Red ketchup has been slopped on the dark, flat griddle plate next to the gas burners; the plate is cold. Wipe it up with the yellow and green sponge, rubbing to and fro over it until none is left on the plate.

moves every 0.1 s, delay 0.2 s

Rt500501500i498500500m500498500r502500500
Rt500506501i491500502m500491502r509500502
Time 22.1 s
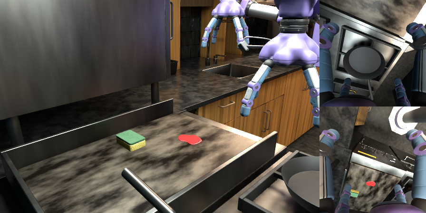C520 R578536547500600500532500405195t500390679i609500679m500609679r391500679 L582560406500600500468500595195t500610679i610500679m500390679r390500679

Rt500511503i480500505m500486504r520500505
Rt500512503i480500505m500485504r520500505
Rt500511502i480500504m500488502r520500504
Rt500508501i480500503m500492501r520500503
Rt500507500i480500501m500494499r520500501
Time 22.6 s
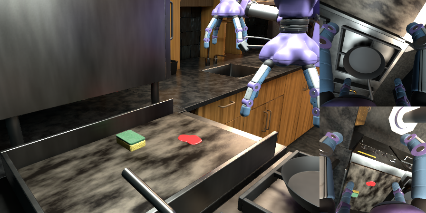C520 R578536547500600500532500405177t500401681i593500683m500597682r407500683 L582560406500600500468500595195t500610679i610500679m500390679r390500679

Rt500508500i480500501m500494500r520500501
Rt500508499i480500499m500494499r520500499
Rt500509499i480500498m500493499r520500498
Rt500511498i481500497m500494499r519500497
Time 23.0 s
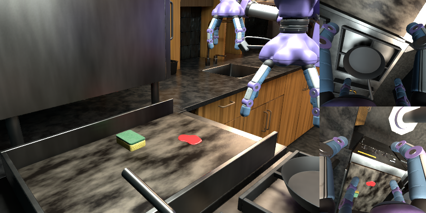C520 R578536547500600500532500405158t500410682i572500685m500588683r428500685 L582560406500600500468500595195t500610679i610500679m500390679r390500679

Rt500512497i482500497m500493499r519500496
Rt500510498i485500498m500494499r517500496
Ri486500497m500494498r516500496
R494500494498497503500i486500497m500494498
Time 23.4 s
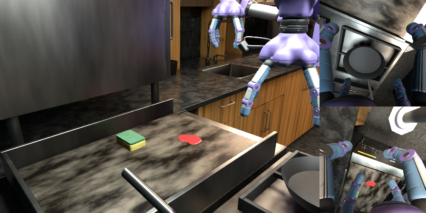C520 R578536547500600500532500405135t500425680i546500683m500579682r454500683 L582560406500600500468500595195t500610679i610500679m500390679r390500679

R484501486495493508500i486500497m500495499
R478502477491490511500i487500497m500497499
R475505470488490510500i487500496
R473508465485492509500i487500496
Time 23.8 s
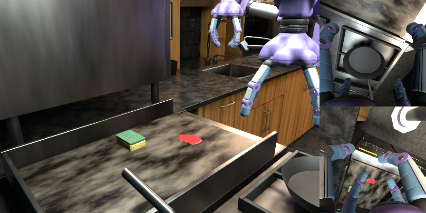C520 R575536545495600497536499407122t500430679i529500680m500572679r469500679 L582560406500600500468500595195t500610679i610500679m500390679r390500679

R472509462484493508500i487500495
R472511460483493508500i487500495
R472512459484493508500i487500494
R472512459484493509500i487500494
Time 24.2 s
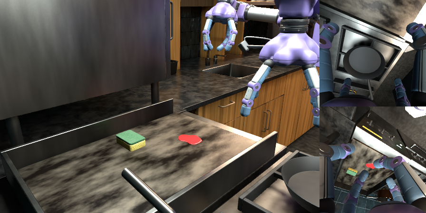C520 R563539530483596476549487414120t500430679i514500675m500570679r470500679 L582560406500600500468500595195t500610679i610500679m500390679r390500679

R472512459484493509500i488500493
R474513460483493509500i491500495
R475513462483493509500i495500496
R476512466484494509500
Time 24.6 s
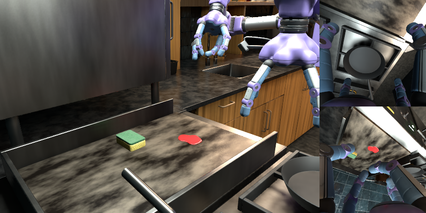C520 R550544513476585453560475424120t500430679i498500668m500570679r470500679 L582560406500600500468500595195t500610679i610500679m500390679r390500679

R476512468484494510500i499500499
R478512473484495510500
R481511478484495510500
R483511482484495510500
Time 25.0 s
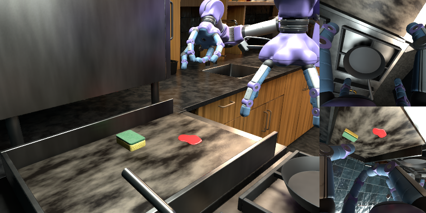C520 R541549500472571435570469435120t500430679i493500664m500570679r470500679 L582560406500600500468500595195t500610679i610500679m500390679r390500679

R486510486483496509500
R488509491483497509500
R489508495483499510500
R491506498483501510500
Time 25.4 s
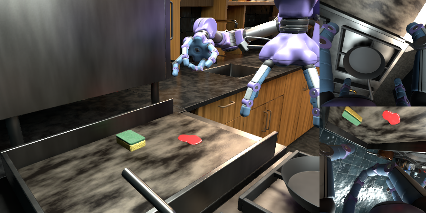C520 R532553490469547417580466451120t500430679i493500664m500570679r470500679 L582560406500600500468500595195t500610679i610500679m500390679r390500679

R493505502484503510500
R494503506485506510500
R496500508486508510500
R498497510488510510500
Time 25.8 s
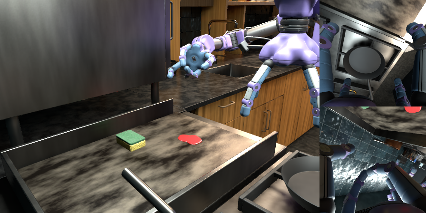C520 R528555489463521409585468458120t500430679i493500664m500570679r470500679 L582560406500600500468500595195t500610679i610500679m500390679r390500679

R498496511490511509500
R497496512492513507500
R497495512494514505500
R496496511496515503500
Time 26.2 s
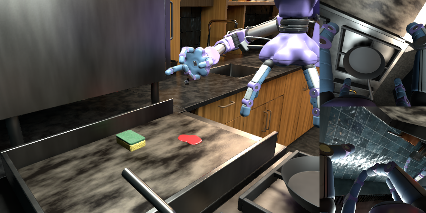C520 R527553493449498414583473452120t500430679i493500664m500570679r470500679 L582560406500600500468500595195t500610679i610500679m500390679r390500679

R495498509498515500500
R494500507499514498500
R494503504501513495500
R493506501502511493500
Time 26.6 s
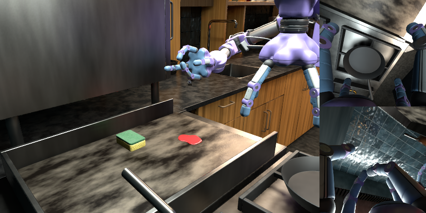C520 R524551498432491427572473436120t500430679i493500664m500570679r470500679 L582560406500600500468500595195t500610679i610500679m500390679r390500679

R491508498504510491500
R489510495506508490500
R487511490509506490500
R485513487511505489500
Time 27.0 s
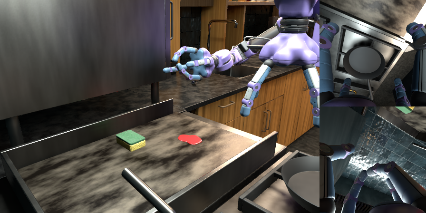C520 R520554500420500440557469424120t500430679i493500664m500570679r470500679 L582560406500600500468500595195t500610679i610500679m500390679r390500679

R484514482513503488500
R483515479514500488500
R482515477514499488500
R481514476515498488500
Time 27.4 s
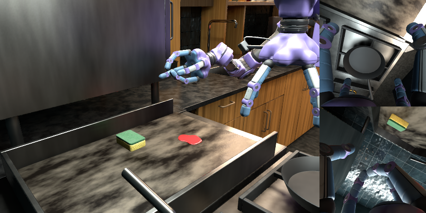C520 R514560495418522447546473416120t500430679i493500664m500570679r470500679 L582560406500600500468500595195t500610679i610500679m500390679r390500679

R481514473515497488500
R481514472514497488500
R481514473514497489500
R481513473514497489500
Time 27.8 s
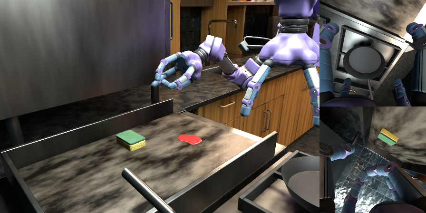C520 R506567484426547452546483413120t500430679i493500664m500570679r470500679 L582560406500600500468500595195t500610679i610500679m500390679r390500679

R482512473514497488500
R483511474515497488500
R485511476515497489500
R487509479513498490500
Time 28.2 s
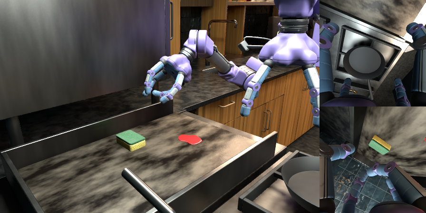C520 R498574472439569460548492413120t500430679i493500664m500570679r470500679 L582560406500600500468500595195t500610679i610500679m500390679r390500679

R493505489508499494500
R497502498
R499502502501501500500
hold
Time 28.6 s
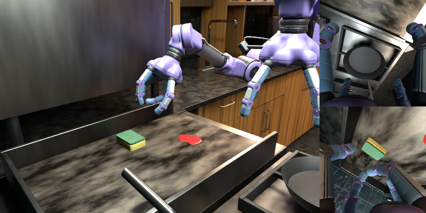C520 R493578464452583470552499415120t500430679i493500664m500570679r470500679 L582560406500600500468500595195t500610679i610500679m500390679r390500679

hold
R488512492
R476526483
R474532481
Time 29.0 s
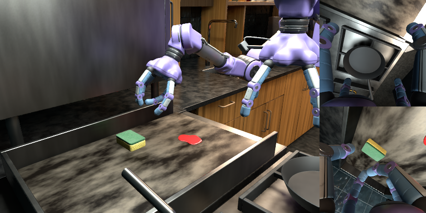C520 R493578464452583471551500414120t500430679i493500664m500570679r470500679 L582560406500600500468500595195t500610679i610500679m500390679r390500679

R476531484
R480531487
R485531490499499501500
R491526494
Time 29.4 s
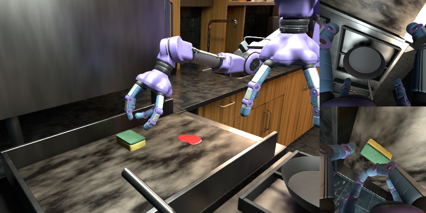C520 R482591457453584472551500414120t500430679i493500664m500570679r470500679 L582560406500600500468500595195t500610679i610500679m500390679r390500679

R495521498500500501500
R498515498
hold
hold
